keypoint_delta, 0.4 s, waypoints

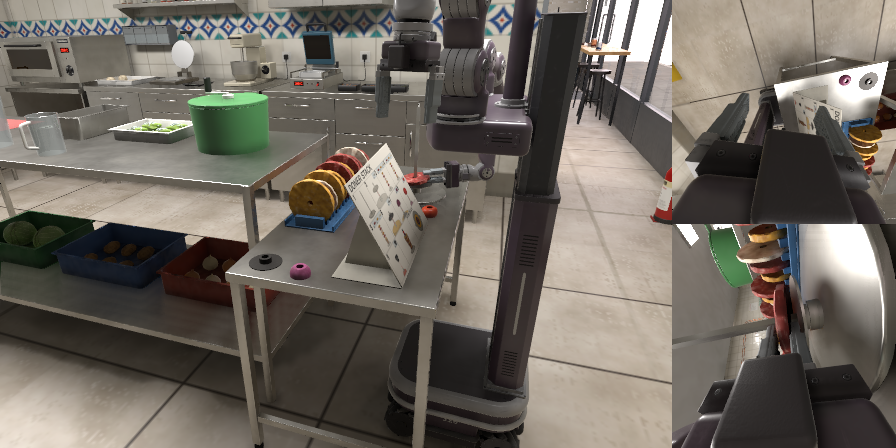R 334 558 1650, -100 7 -1, 7 100 0, 20. L 124 159 832, -6 99 -9, -75 1 67, 94. Base. Camera 1328, -1 41 91, 100 3 0

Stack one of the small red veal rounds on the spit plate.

R518497501501505500501496500 L500500500 B500500500
